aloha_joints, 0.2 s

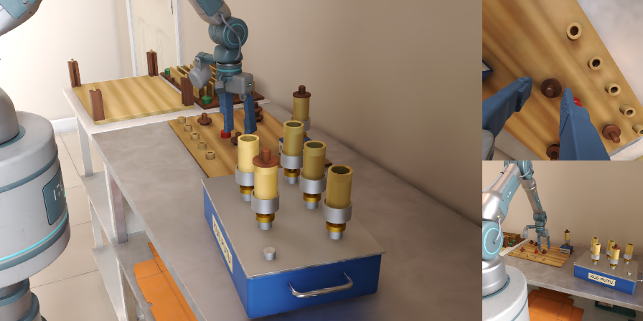R joints -26 48 95 0 36 -24, 559 257 54, 1 0 -100, -76 64 0, 52. Torso joints 209. Base. Camera 456 -1042 572, 9 90 -43, 99 -10 -1
[-0.454, 0.829, 1.666, -0.002, 0.636, -0.416, 0.58, 0.209, 0.000, 0.000, 0.000]

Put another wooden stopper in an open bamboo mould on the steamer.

[-0.453, 0.873, 1.660, -0.002, 0.597, -0.416, 0.58, 0.209, 0.000, 0.000, 0.000]
